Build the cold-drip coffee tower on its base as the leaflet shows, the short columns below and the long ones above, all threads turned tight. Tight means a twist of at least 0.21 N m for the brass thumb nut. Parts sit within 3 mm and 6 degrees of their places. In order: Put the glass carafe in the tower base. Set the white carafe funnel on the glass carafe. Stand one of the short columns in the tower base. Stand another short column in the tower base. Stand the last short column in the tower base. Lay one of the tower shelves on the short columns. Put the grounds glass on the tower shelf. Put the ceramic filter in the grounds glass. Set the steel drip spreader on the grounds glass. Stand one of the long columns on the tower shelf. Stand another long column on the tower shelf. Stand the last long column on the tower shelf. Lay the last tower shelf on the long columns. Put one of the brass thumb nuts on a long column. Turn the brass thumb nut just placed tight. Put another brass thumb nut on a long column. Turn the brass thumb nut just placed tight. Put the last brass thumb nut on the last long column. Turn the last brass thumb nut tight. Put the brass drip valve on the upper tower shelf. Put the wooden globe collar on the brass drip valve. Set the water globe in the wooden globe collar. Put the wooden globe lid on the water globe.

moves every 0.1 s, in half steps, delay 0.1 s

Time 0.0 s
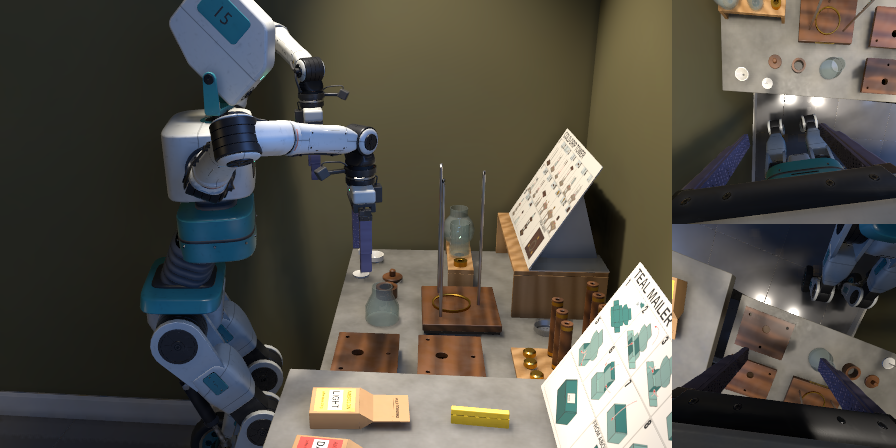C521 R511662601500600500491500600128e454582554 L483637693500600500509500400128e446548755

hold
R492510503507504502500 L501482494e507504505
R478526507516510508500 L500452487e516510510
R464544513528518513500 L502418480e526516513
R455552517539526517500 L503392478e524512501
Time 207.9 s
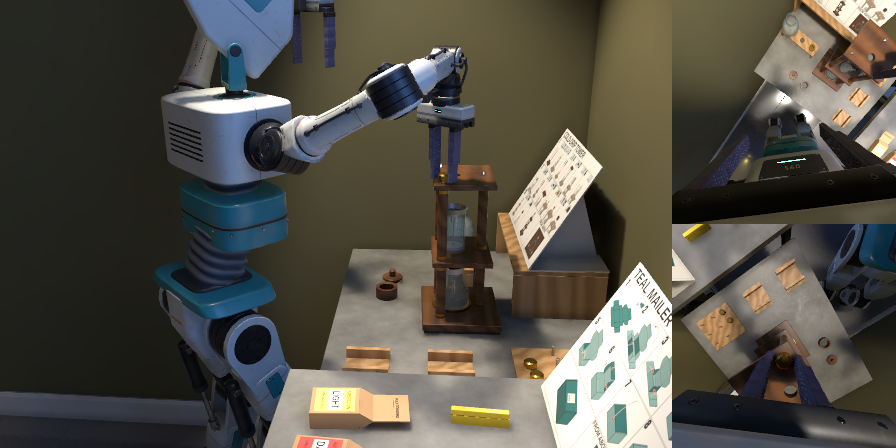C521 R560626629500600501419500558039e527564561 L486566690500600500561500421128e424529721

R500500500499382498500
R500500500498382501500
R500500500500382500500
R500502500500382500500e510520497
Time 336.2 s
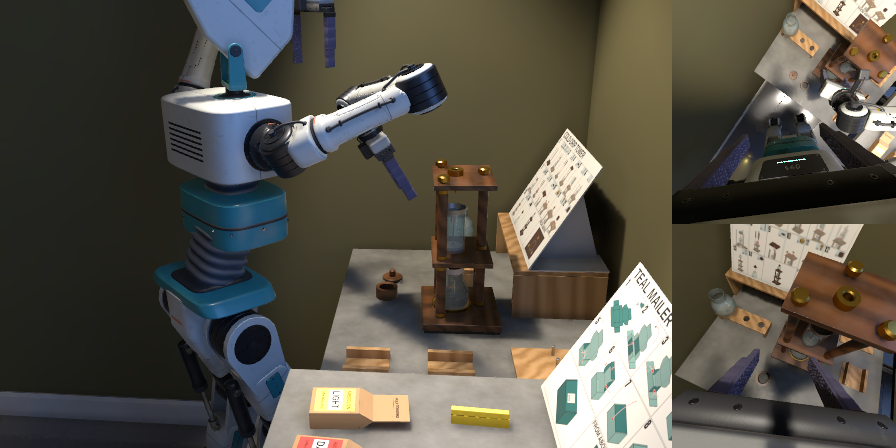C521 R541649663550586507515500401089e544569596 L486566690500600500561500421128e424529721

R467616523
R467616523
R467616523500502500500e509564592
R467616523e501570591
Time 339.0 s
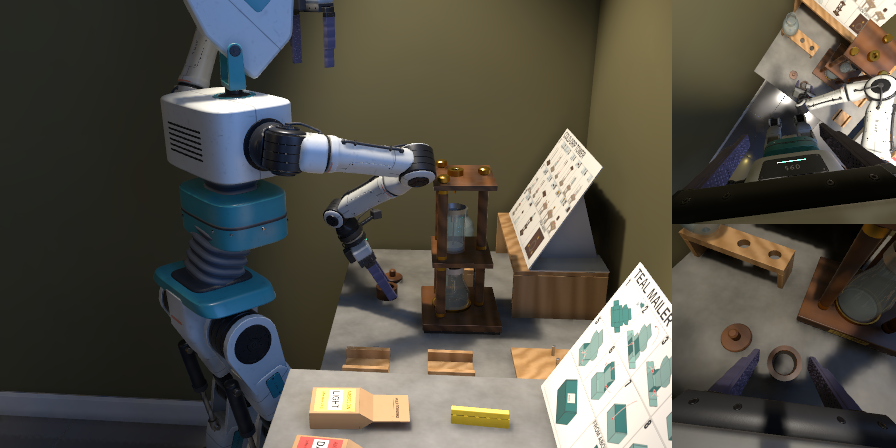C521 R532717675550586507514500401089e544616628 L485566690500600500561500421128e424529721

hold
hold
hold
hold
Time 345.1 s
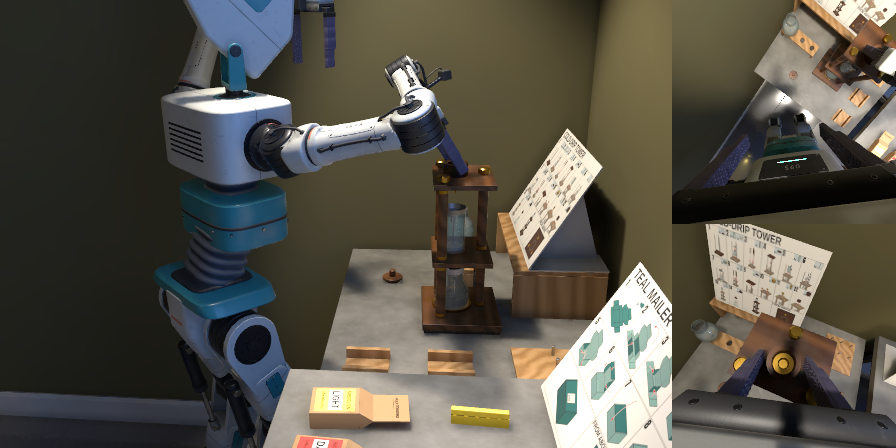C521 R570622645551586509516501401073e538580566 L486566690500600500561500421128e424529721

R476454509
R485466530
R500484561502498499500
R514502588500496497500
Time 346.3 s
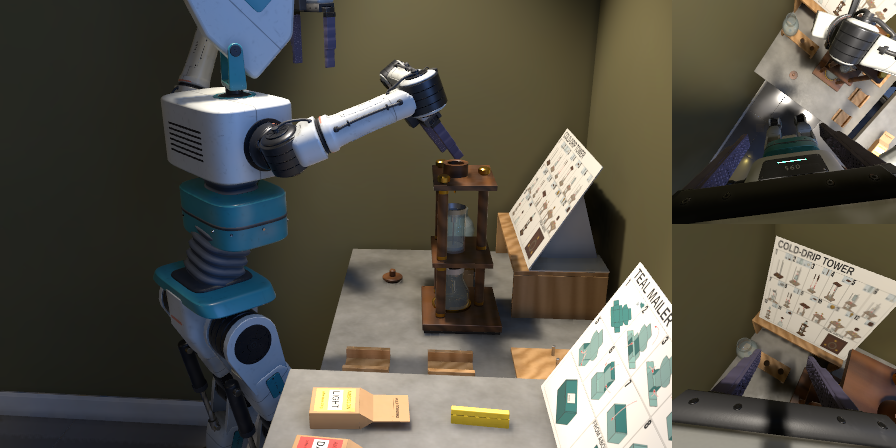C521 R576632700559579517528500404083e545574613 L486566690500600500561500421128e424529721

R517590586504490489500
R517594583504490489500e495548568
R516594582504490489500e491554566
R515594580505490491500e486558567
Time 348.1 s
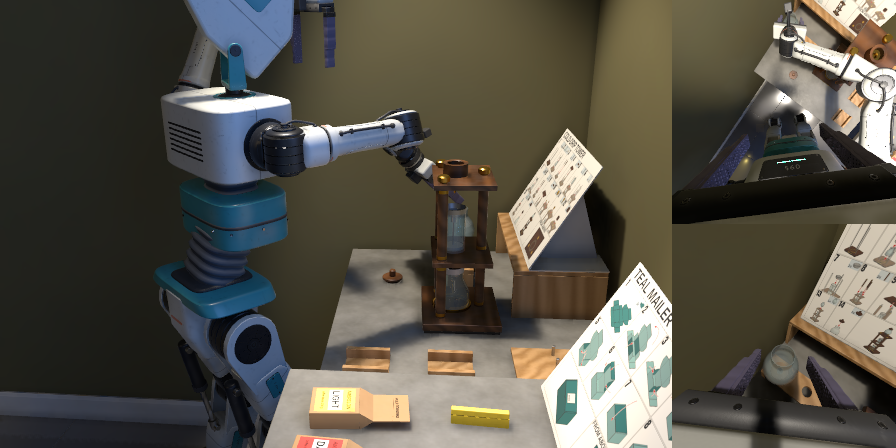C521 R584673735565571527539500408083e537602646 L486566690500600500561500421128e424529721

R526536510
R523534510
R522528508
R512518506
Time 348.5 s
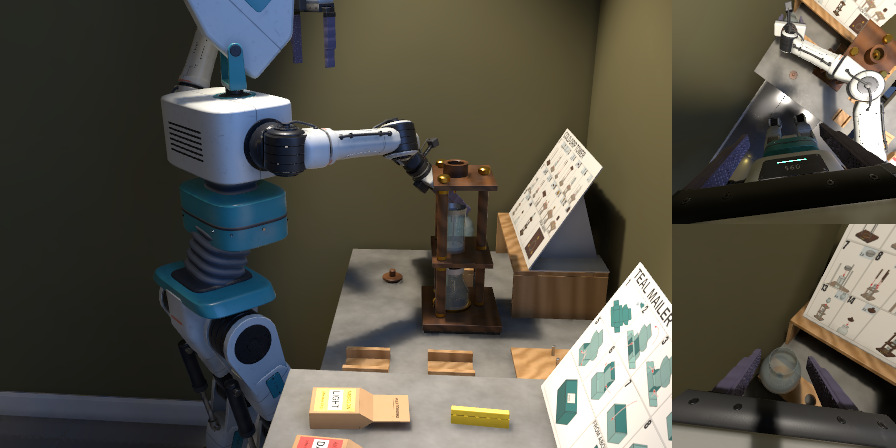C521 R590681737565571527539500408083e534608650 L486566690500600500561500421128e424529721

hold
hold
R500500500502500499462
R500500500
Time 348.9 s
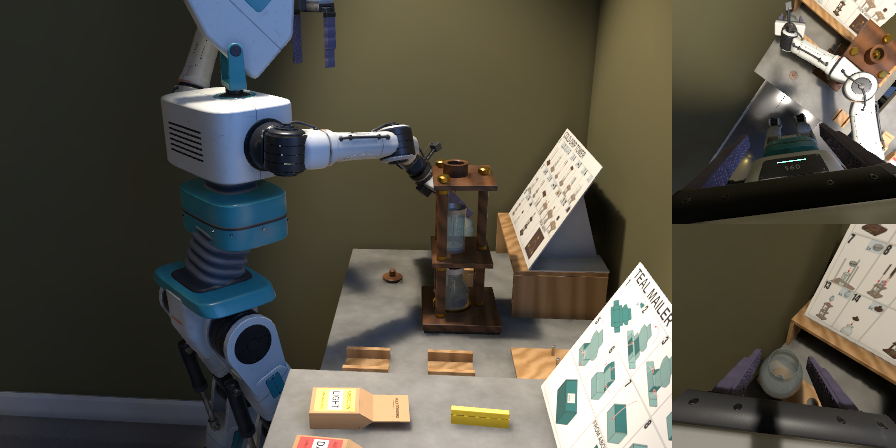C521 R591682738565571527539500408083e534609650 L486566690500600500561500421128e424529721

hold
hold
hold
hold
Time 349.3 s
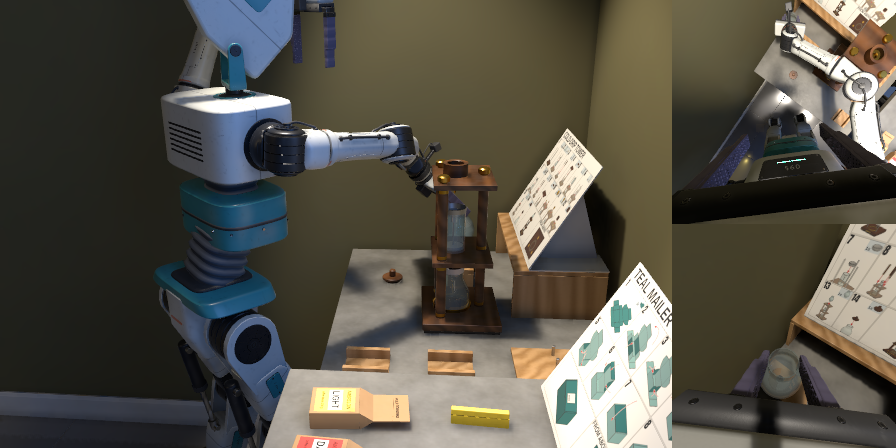C521 R591682738565570528539500408054e534609650 L486566690500600500561500421128e424529721

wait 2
R500472500
R500442500
R499420493e517450486
R496414482e520440474
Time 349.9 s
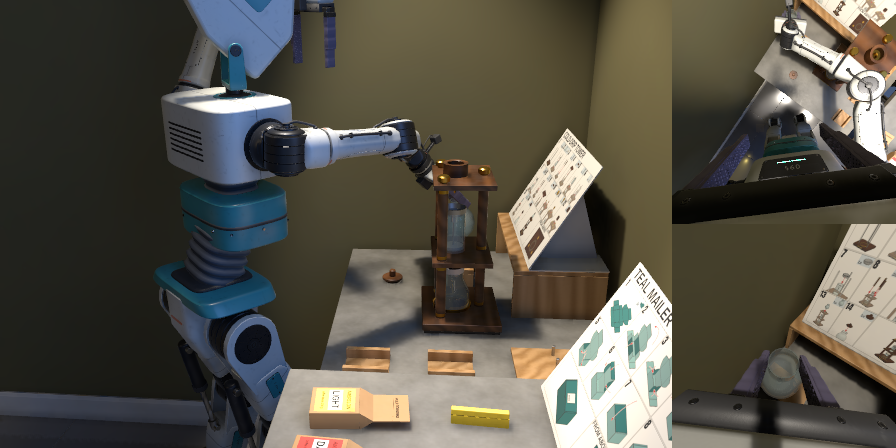C521 R590672737565571528539500408054e537602647 L486566690500600500561500421128e424529721

R493406465500502500500e527436456
R488400446e530430441
R488398433500504500500
R488398430498508501500
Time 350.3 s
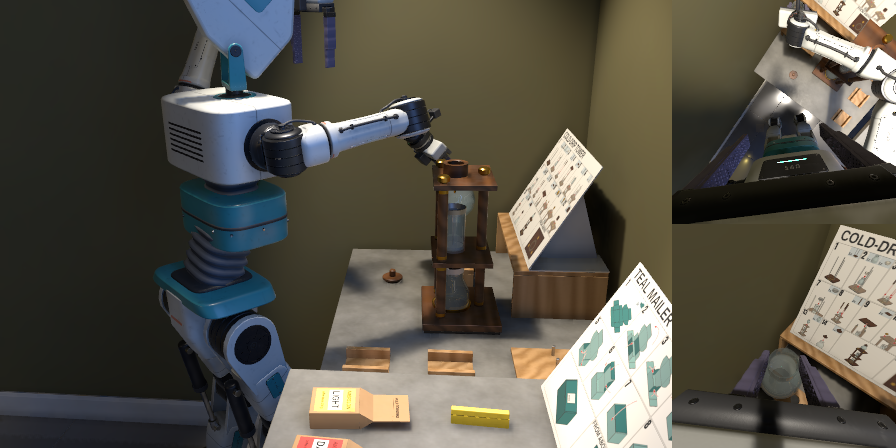C521 R588651727566570527537501407054e543588635 L486566690500600500561500421128e424529721

R487400431498510501500
R487398431500508500500
R487398431500508500500
R487398429498508501500e495444442
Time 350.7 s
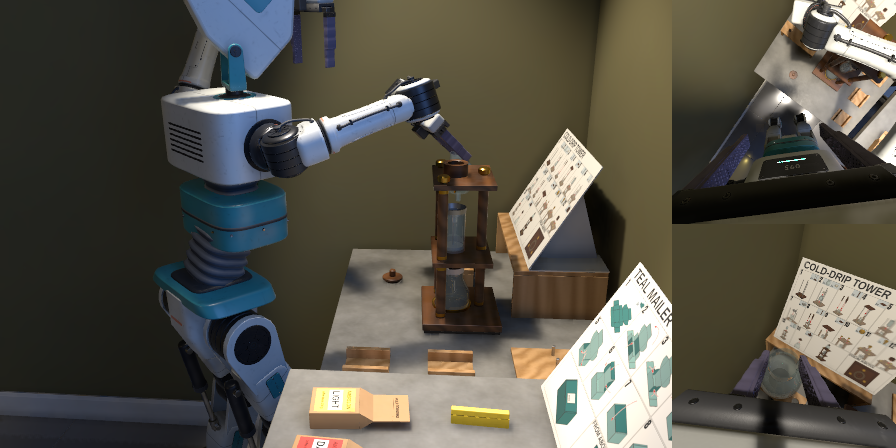C521 R585629712567571523532501405054e544576621 L486566690500600500561500421128e424529721

R486402427500508500500e493446442
R485404423500508500500
R484408418500508500500
R483414414498510501500
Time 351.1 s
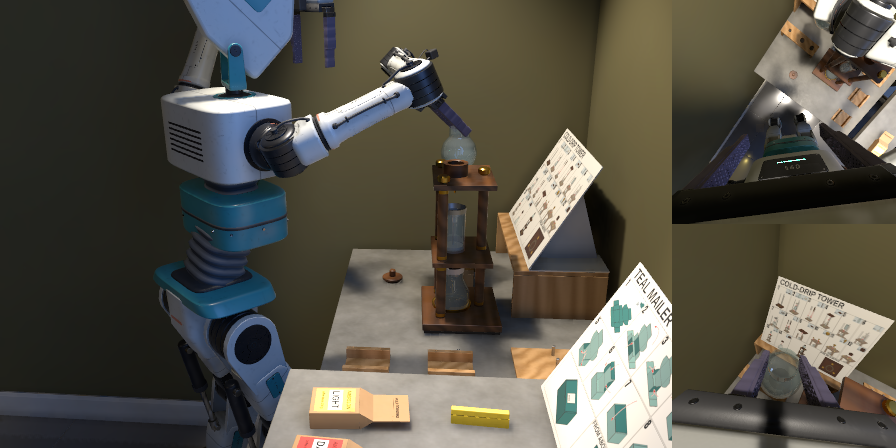C521 R582608695568571519527501404054e543566607 L486566690500600500561500421128e424529721

R483422407497510500500
R480428401499508498500
R481436395500508500500e481486418
R480444391500508500500e478492418
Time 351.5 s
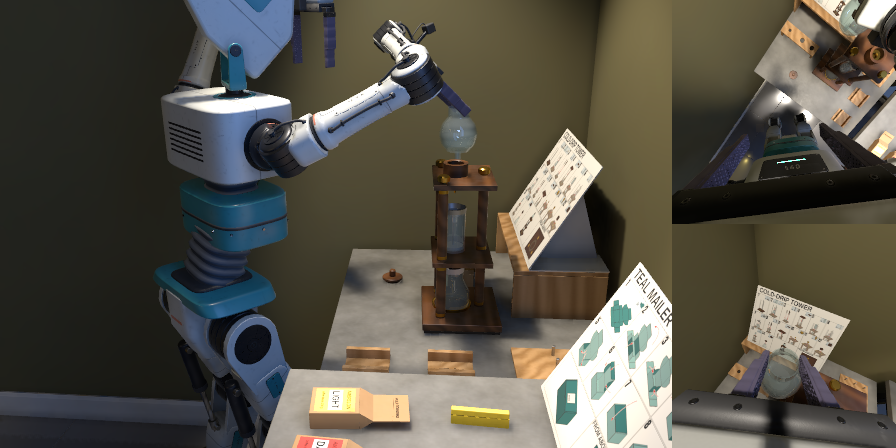C521 R578593674569570515521500402054e539562591 L486566690500600500561500421128e424529721

R479450392500508500500e480502419
R478456395498506501500e482510425
R481468408498504501500e482512435
R486480427
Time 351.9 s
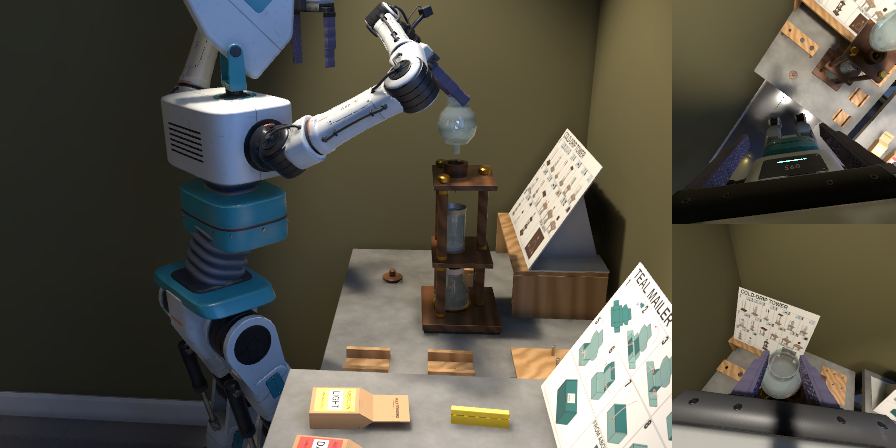C521 R573583652570570513517500402054e535564574 L486566690500600500561500421128e424529721

R491500453
R497514477
R500514490
R500506497500502500500
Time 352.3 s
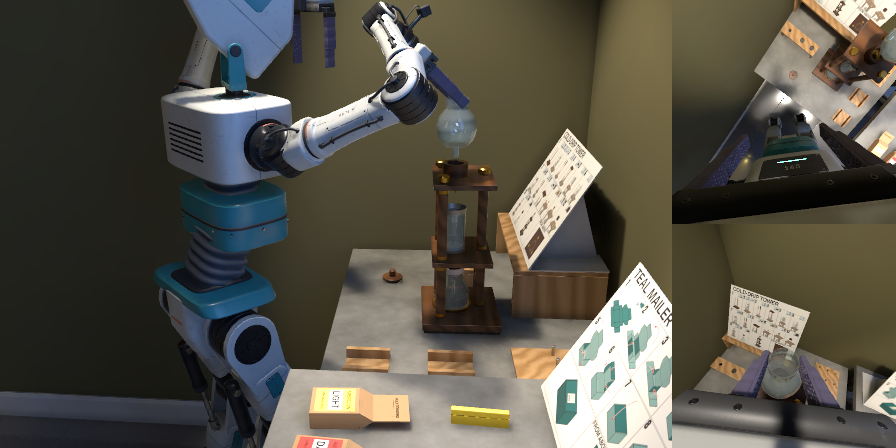C521 R572585645570571512517500401054e534567569 L486566690500600500561500421128e424529721

hold
hold
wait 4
R500502500
R500506500
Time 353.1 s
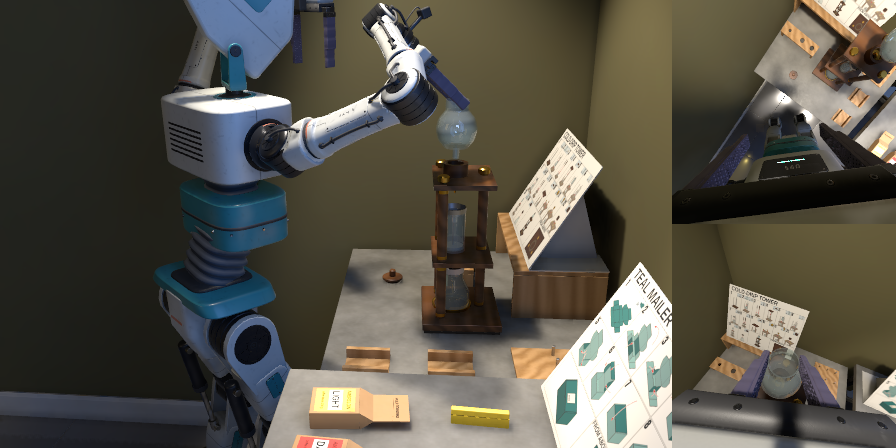C521 R572585645570571512516500401054e534567569 L486566690500600500561500421128e424529721

R500510500
R498510501
R498510501
R500510500
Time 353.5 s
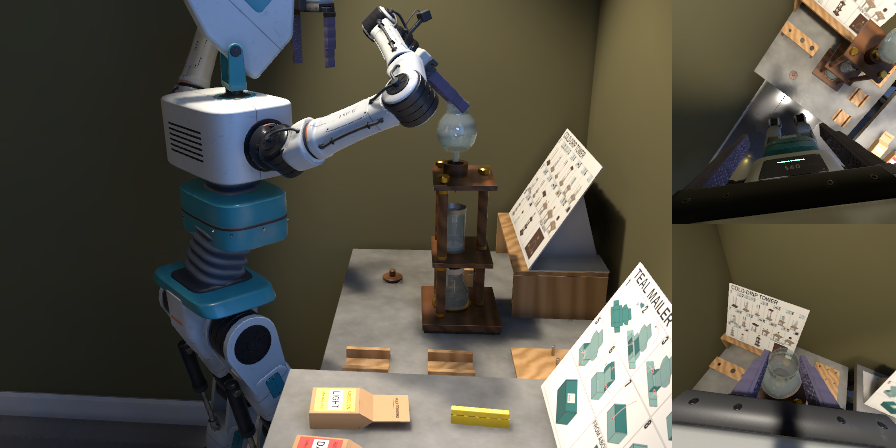C521 R572587645570570512516500401054e535568569 L486566690500600500561500421128e424529721

R500510500
R500510500
R500510500
R500508500
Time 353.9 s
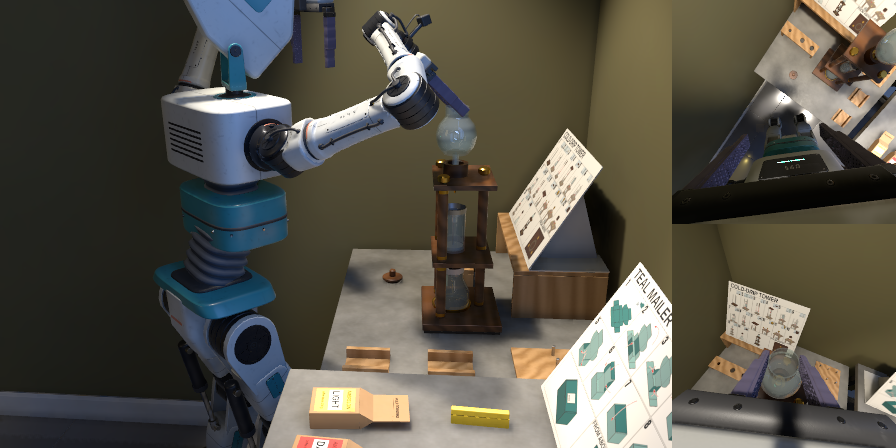C521 R572590645570571511516500401054e535569568 L486566690500600500561500421128e424529721

R500508500
R498510501
R498510501
R499508498
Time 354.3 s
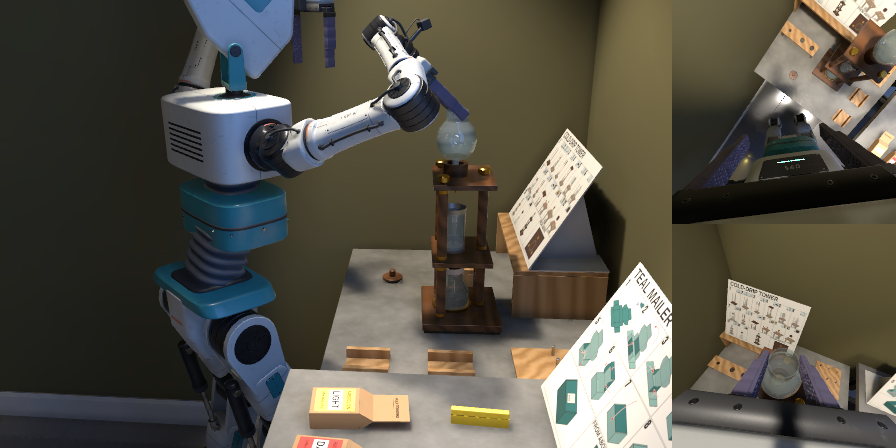C521 R572592645570570512516500401054e535570568 L486566690500600500561500421128e424529721

R499510498
R500510500
R500510500
R500506500
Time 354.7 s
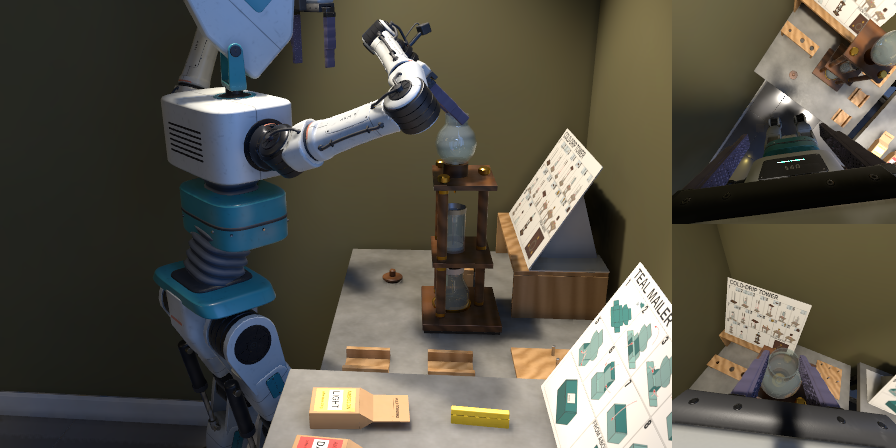C521 R572594645570571512516500401054e535571567 L486566690500600500561500421128e424529721

R500502500
hold
hold
R500502500500500500516
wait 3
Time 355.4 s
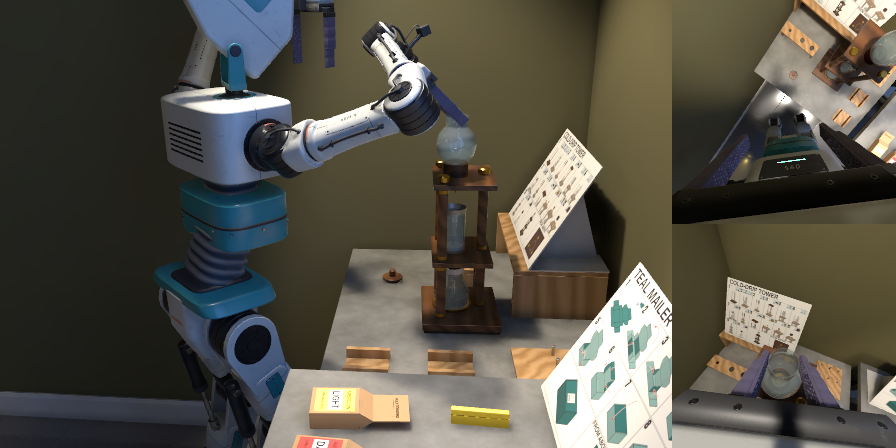C521 R572594645570570512516500401054e535571567 L486566690500600500561500421128e424529721

hold
hold
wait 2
R483478498
R463458496
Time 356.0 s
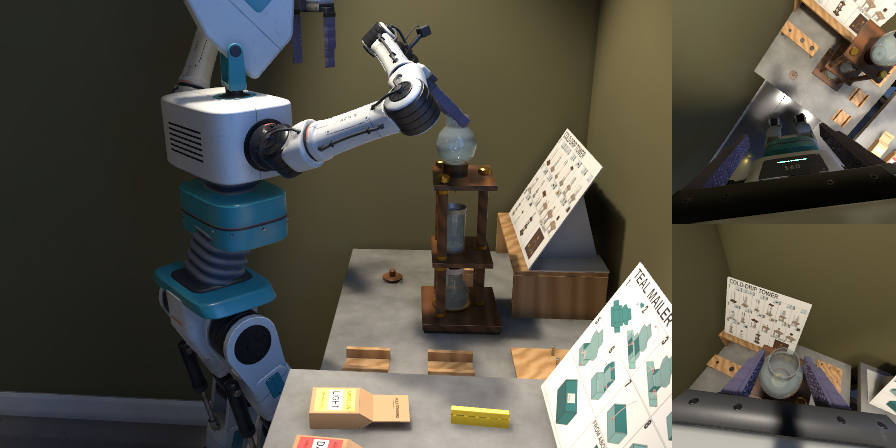C521 R571594645570571512516500401070e535571567 L486566690500600500561500421128e424529721

R444460501
R433476509e484454515
R426502523e480446520
R424528532498500501475e487452536
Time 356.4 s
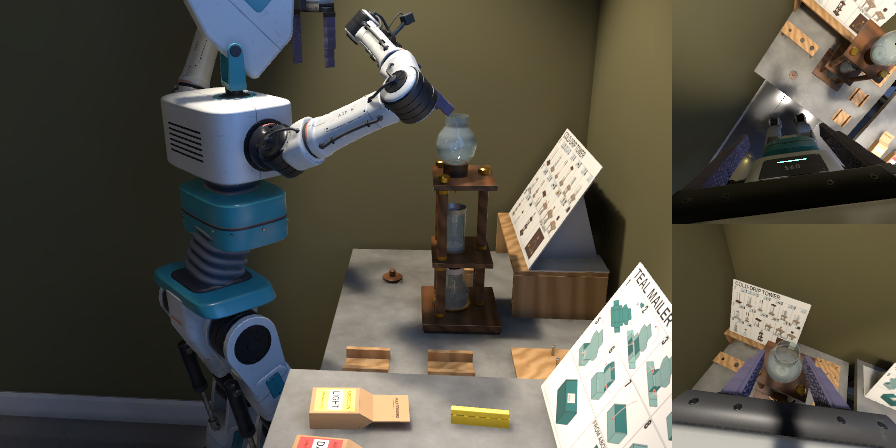C521 R559587646570570512516501401070e532561571 L486566690500600500561500421128e424529721

R432560543e501466550
R446586551e511476563
R461602551501500502500
R470608549
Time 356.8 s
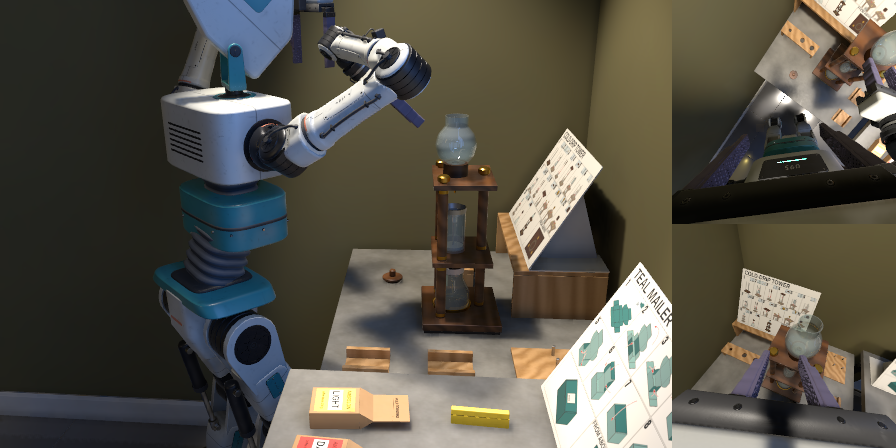C521 R545602656571570511516500401045e534556584 L486566690500600500561500421128e424529720

R477612549
R482612548500500503500e520512596
R483612549e516520602
R483612549501500502500
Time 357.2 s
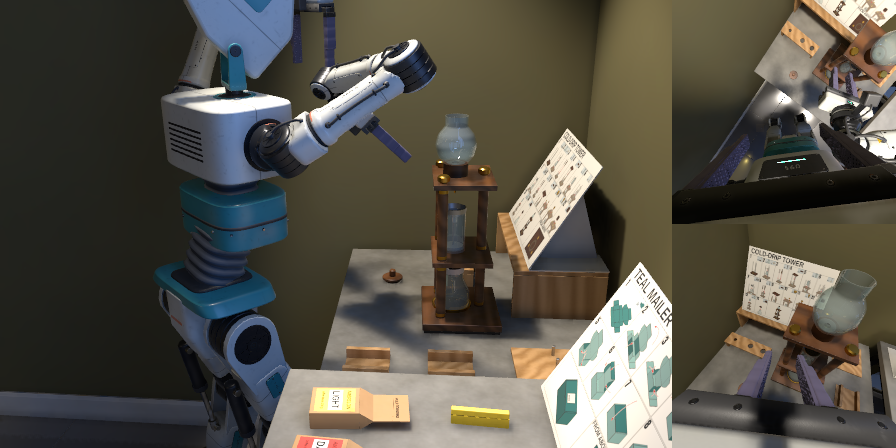C521 R541626666570570510515500401045e538558606 L486566690500600500561500421128e424529721

R484612548
R484610548500500500500
R484610548500500500500
R484612548
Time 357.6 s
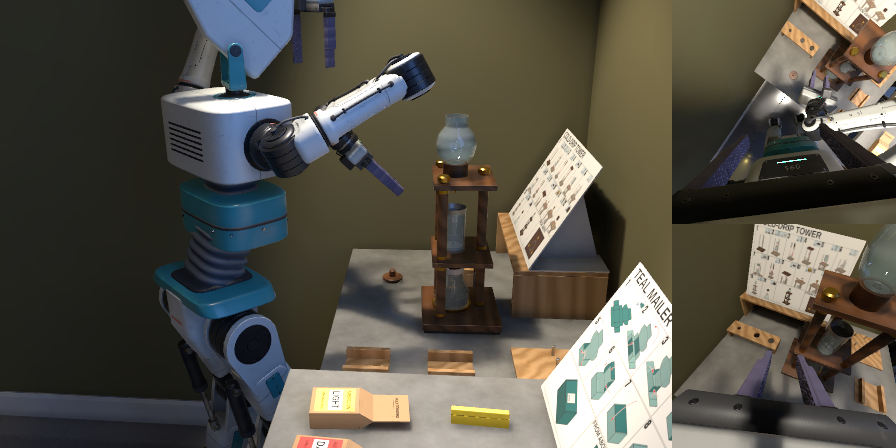C521 R537651677570570510514499401045e540571629 L486566690500600500561500421128e424529721

R484612548501500502500
R484610548e481576573
R484610548e475576568
R486610547
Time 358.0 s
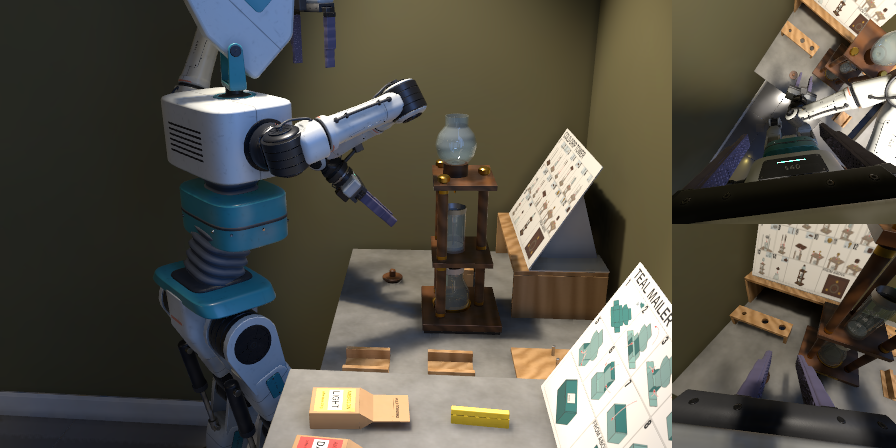C521 R533676687570571509514499401045e536588647 L486566690500600500561500421128e424529720

R486602544
R488590540
R492570532
R495552522500500500500
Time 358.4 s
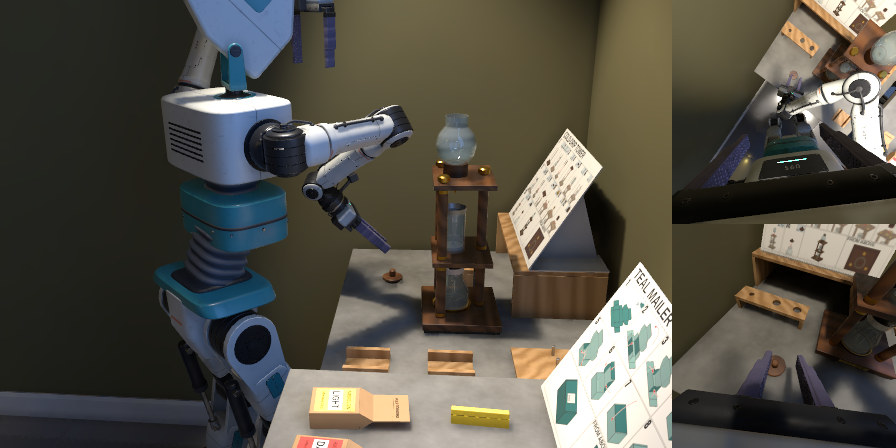C521 R530697696570571509514500401045e530604656 L486566690500600500561500421128e424529720

R497528512
hold
hold
hold
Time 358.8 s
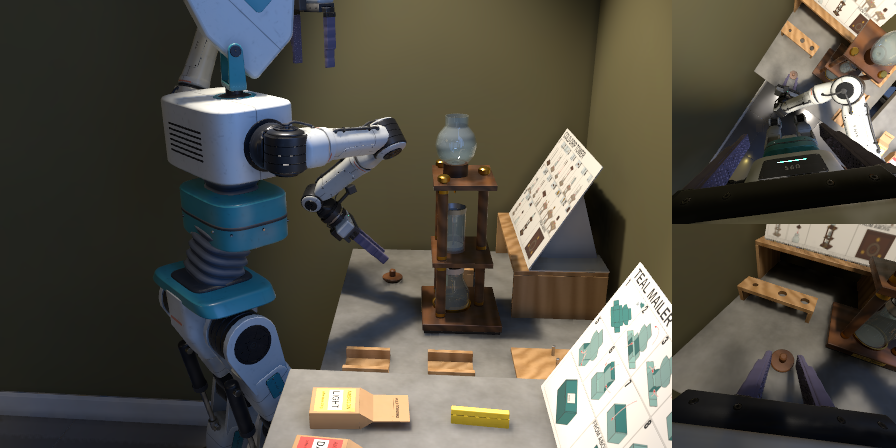C521 R530702699570570509514499401045e528607657 L486566690500600500561500421128e424529721

hold
hold
hold
R511514501e507518489
R522530503e512536480
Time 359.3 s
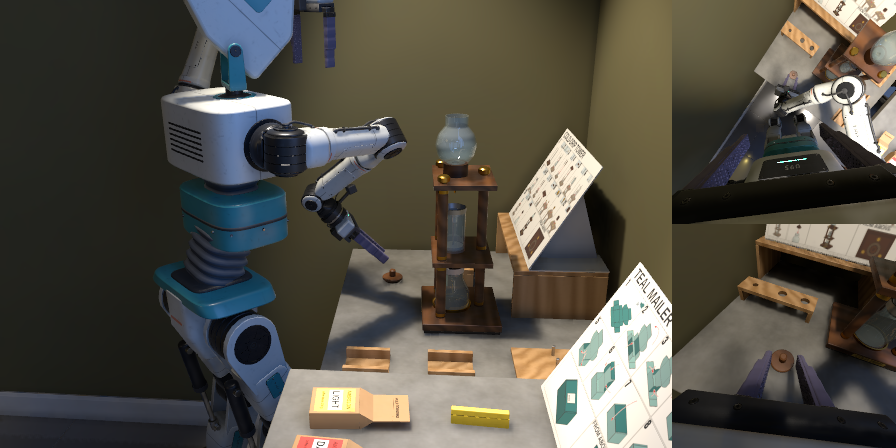C521 R531703699570571510514500401045e529608656 L486566690500600500561500421128e424529721

R528538503e511544479
R527538505e511542476
R525534503e506534482
R521528504e505528483
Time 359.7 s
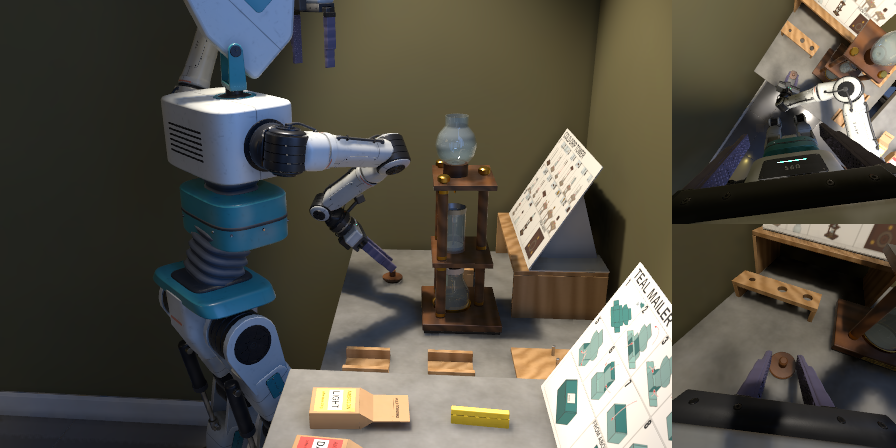C521 R537711700570571509514499401045e531617652 L486566690500600500561500421128e424529721

R514516502e504520486
Re504508492
hold
R498500501501500502465
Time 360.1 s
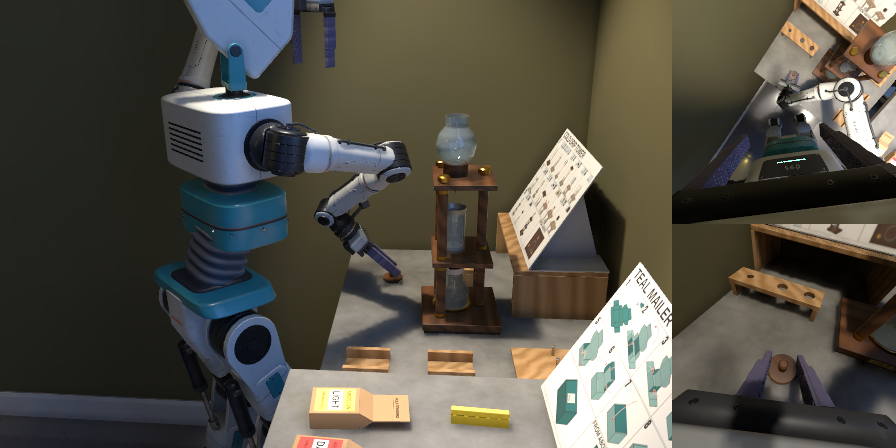C521 R538713700570571509514500401045e532620650 L486566690500600500561500421128e424529721

hold
hold
hold
hold
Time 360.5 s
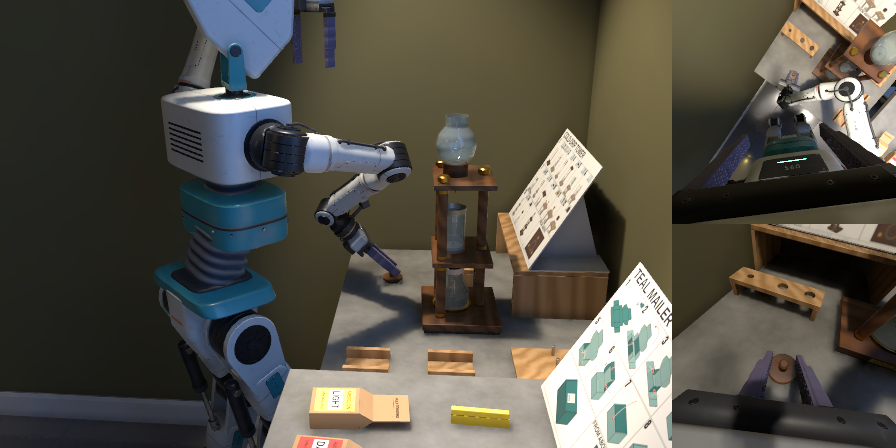C521 R538713700570571510514500401019e532619650 L486566690500600500561500421128e424529721

hold
hold
hold
R500472497
R502440496
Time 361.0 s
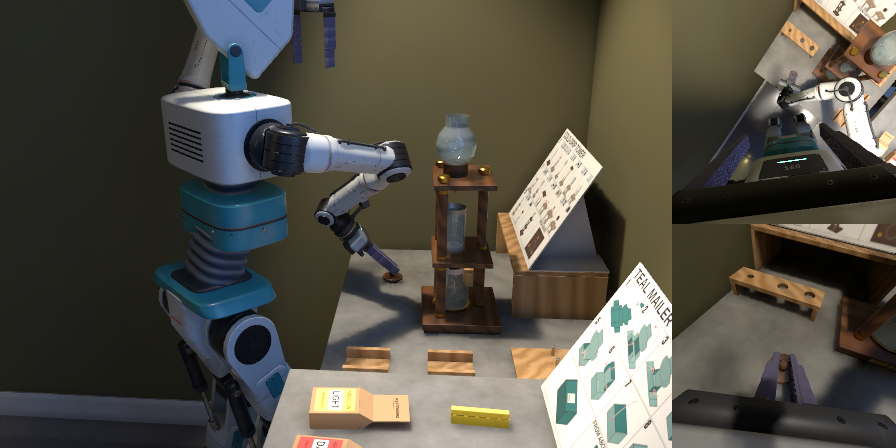C521 R538711700570571510514500401017e532618649 L486566690500600500561500421128e424529721

R509412488
R514396479499498498500e533424471
R519386472499492498500e535412460
R519384472499490498500e533408448
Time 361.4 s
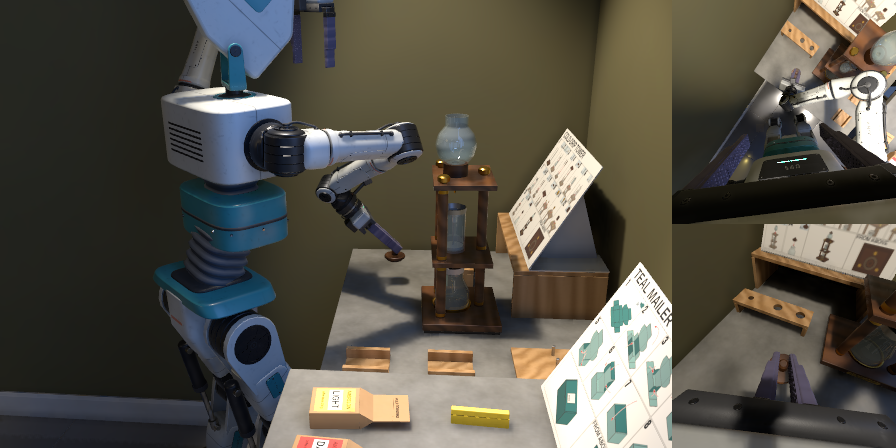C521 R541689696569571512517501401017e540602642 L486566690500600500561500421128e424529721

R521382471499488498500
R521382471499486498500
R519382472500486500500
R519382472500486500500
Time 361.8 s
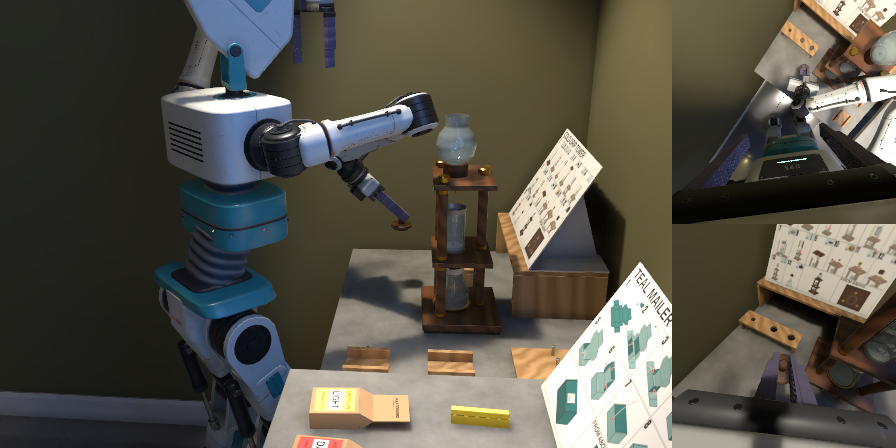C521 R545663690568571520527501404017e545583626 L486566690500600500561500421128e424529721

R519382472499486498500
R519382472499486498500
R519384472499486498500
R519384472500486500500e482452400
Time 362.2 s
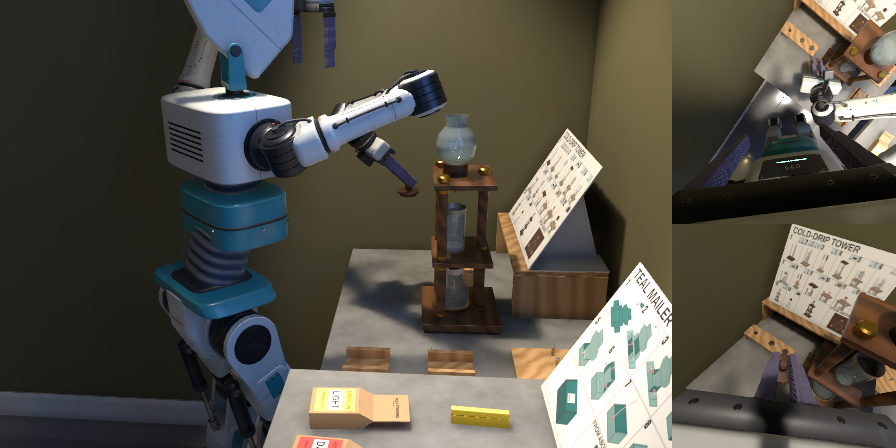C521 R549638683566571527538500408017e545570605 L486566690500600500561500421128e424529721

R519384472500486500500
R518382471500486500500
R519382472500486500500
R521382471499486498500
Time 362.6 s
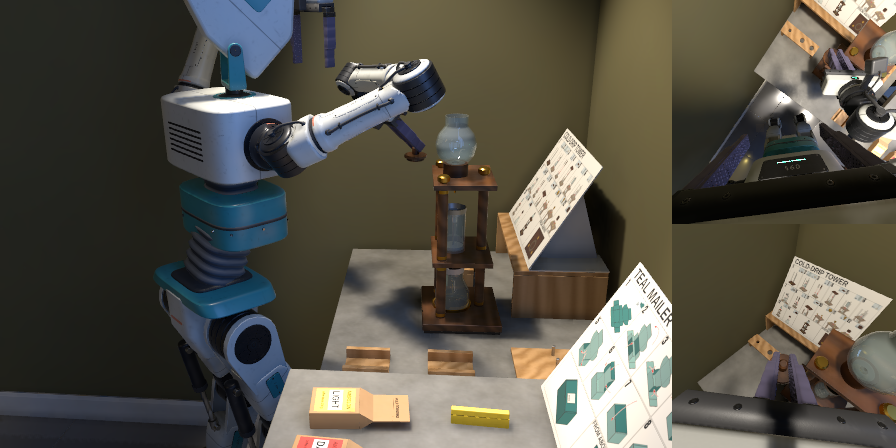C521 R552612677562571534548501412017e540565584 L486566690500600500561500421128e424529721

R521386468499486498500
R523388464500486500500e476496447
R530394454500486500500e478502449
R535404442499486498500e482512451
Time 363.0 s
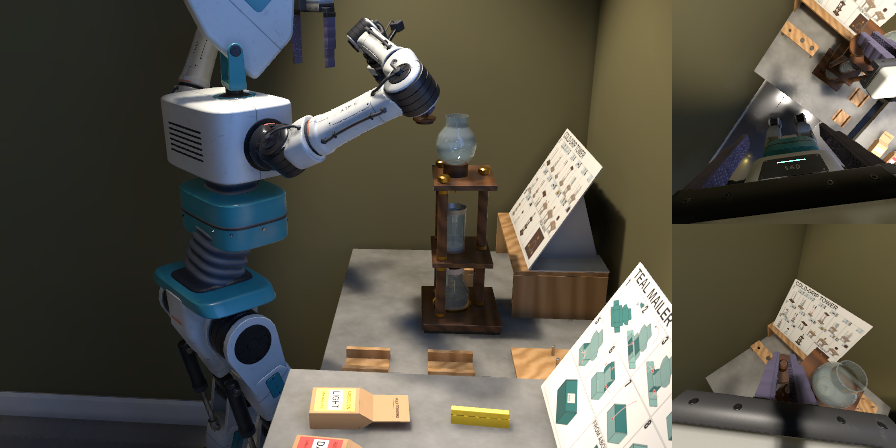C521 R557587669557571541558501418017e535565572 L486566690500600500561500421128e424529721

R544432430499488498500e485526448
R551462422500492500500
R549488423
R542506434499498498500
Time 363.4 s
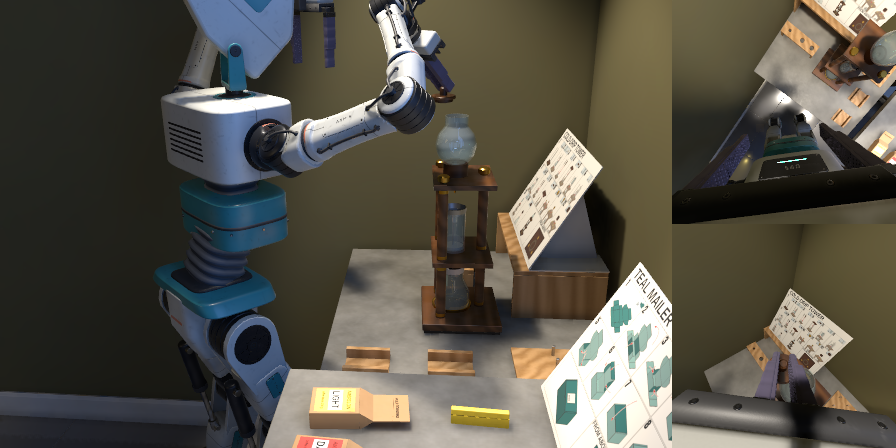C521 R567577653554571545563501422017e532573561 L486566690500600500561500421128e424529721

R527518456
R513526477
R507518492
hold
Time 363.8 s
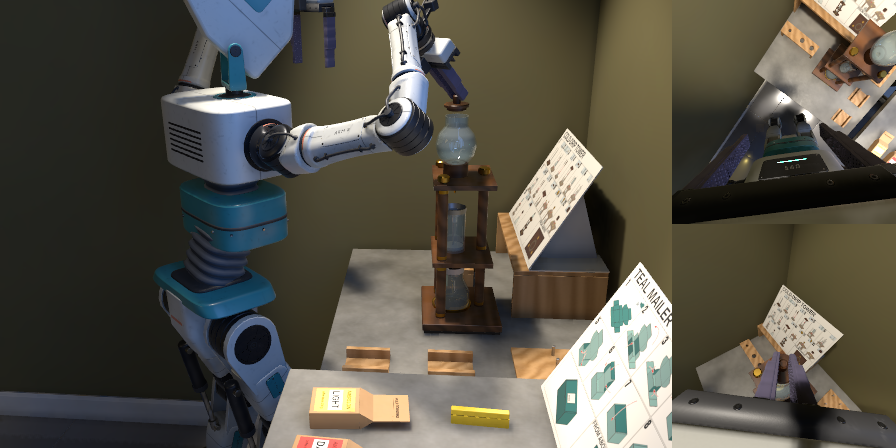C521 R571581646555571545563500423017e531579556 L486566690500600500561500421128e424529721

hold
R498500501
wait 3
R500502500
R500504500
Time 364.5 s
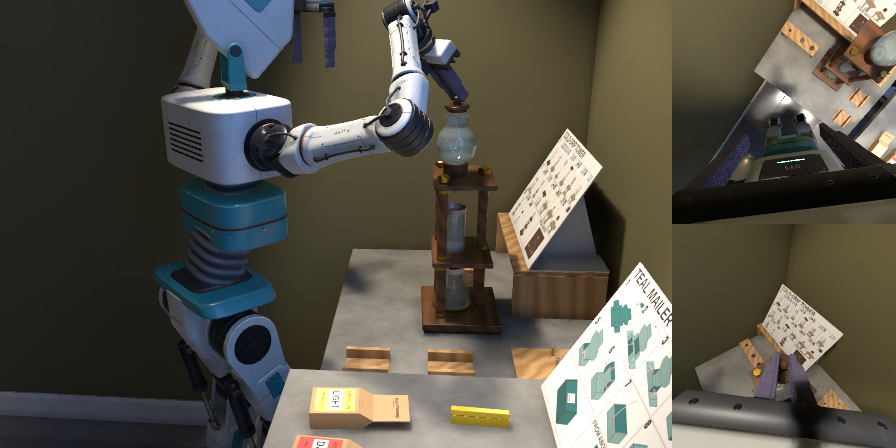C521 R571582646555571545563500423017e531579556 L486566690500600500561500421128e424529721

R500508500501500502500
R500510500
R500510500
R500508500
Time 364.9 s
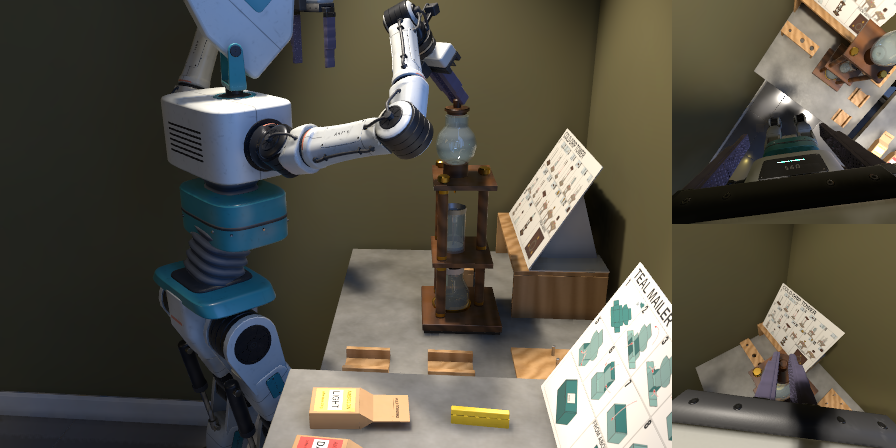C521 R571584646554571545563501423017e531580555 L486566690500600500561500421128e424529721

R500508500
R500510500
R500510500
R500510500
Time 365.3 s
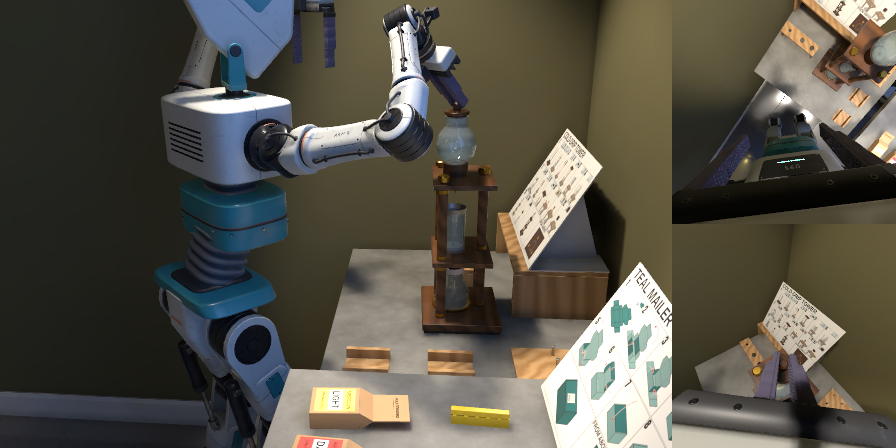C521 R571586646554571545563501423017e530581555 L486566690500600500561500421128e424529721

R500508500
hold
hold
R500504500500500500515
hold
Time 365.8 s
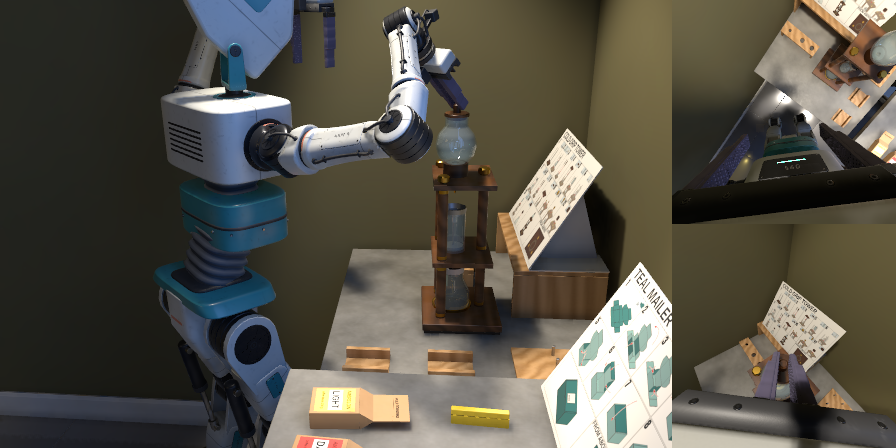C521 R571586646555570545563500423017e530581554 L486566690500600500561500421128e424529721

hold
hold
hold
hold
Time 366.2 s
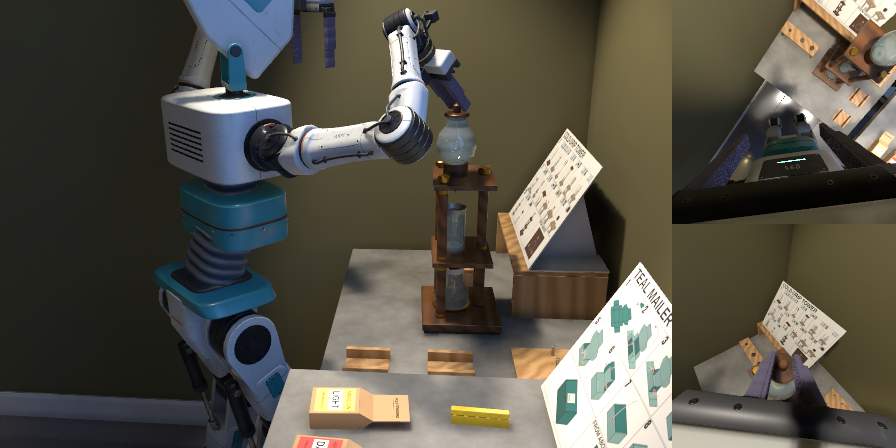C521 R571587646555571545563500423032e530582554 L486566690500600500561500421128e424529721

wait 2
R486476488
R469454476500500500538
R445454475
R424468478e488480494
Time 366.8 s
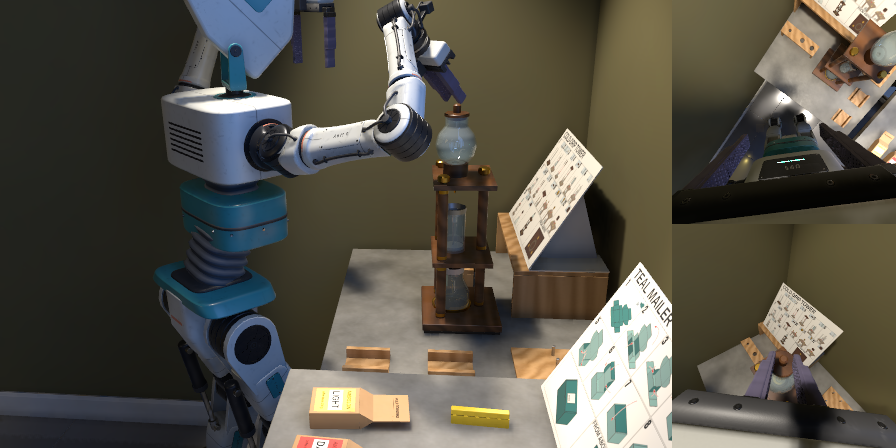C521 R564579643555570545563501423032e529580554 L486566690500600500561500421128e424529721

R401482484e487480493
R383494488e488476497
R385500489e488472501
R396500490e488466504
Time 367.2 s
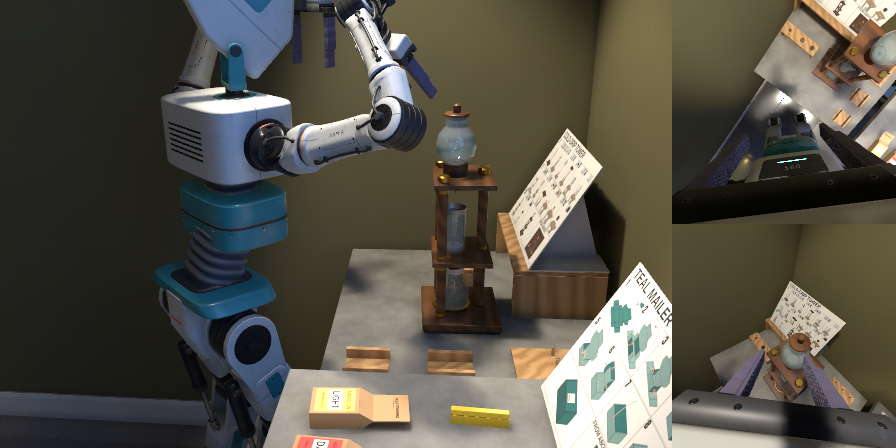C521 R541577640555570545563500422070e526575553 L486566690500600500561500421128e424529721

R420502492e493470511
R444502493e498478514
R470502498e503490510
hold
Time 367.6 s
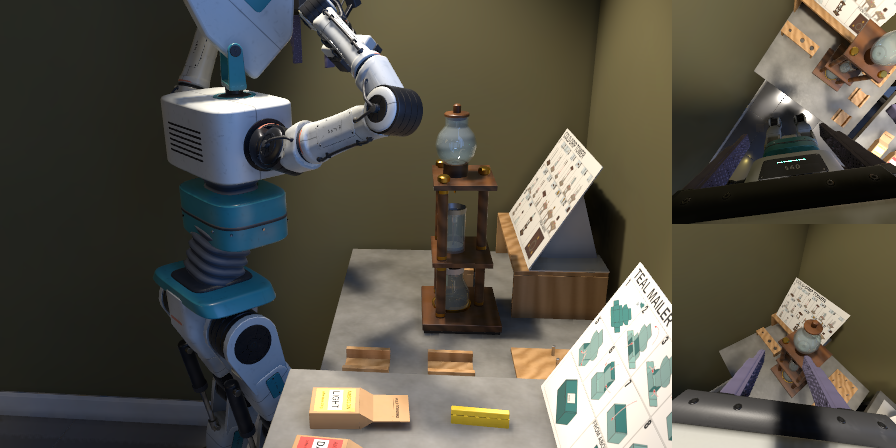C521 R528577638555570545563500422070e526570555 L486566690500600500561500421128e424529721

hold
hold
hold
hold
